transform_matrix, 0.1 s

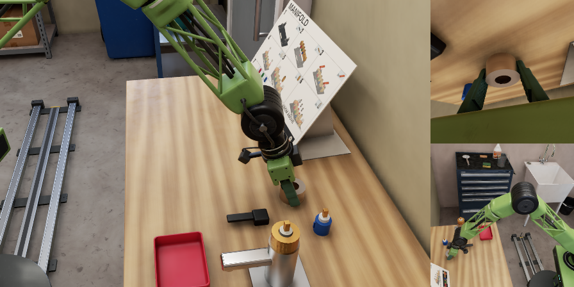R 986 90 891, 37 3 -93, -9 100 0, 56. Camera 908 -646 1616, -11 77 -63, 99 15 0
matrix: -0.924 -0.089 0.371 0.986 -0.083 0.996 0.033 0.090 -0.373 -0.001 -0.928 0.891; gripper: 0.056

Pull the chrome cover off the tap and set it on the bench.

matrix: -0.924 -0.090 0.371 0.986 -0.085 0.996 0.031 0.090 -0.372 -0.003 -0.928 0.891; gripper: 0.068
